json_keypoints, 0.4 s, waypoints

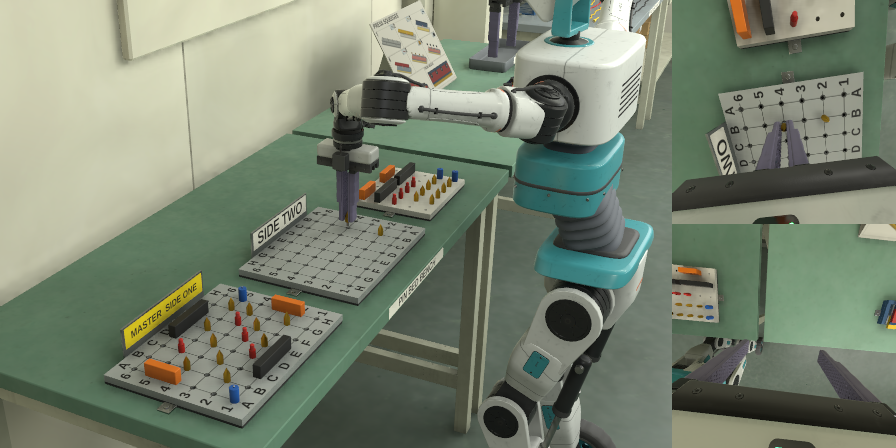R 360 -423 279, 0 0 -100, 0 -100 0, 128. L 457 249 33, 0 0 -100, -100 -5 0, 10. Base. Camera -422 1834 856, 45 -79 -42, -87 -50 -1
{"right": {"points": [359.7, -422.8, 398.6, 359.9, -348.8, 278.6, 359.6, -496.8, 278.6]}, "left": {"points": [457.3, 249.0, 152.6, 442.2, 247.9, 32.6, 472.6, 249.6, 32.6]}, "base": [0.0, 0.0, 0.000]}

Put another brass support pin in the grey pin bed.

{"left": {"points": [455.7, 249.1, 144.6, 446.0, 248.2, 24.6, 466.0, 249.3, 24.7]}, "base": [-0.2, 0.0, 0.000]}
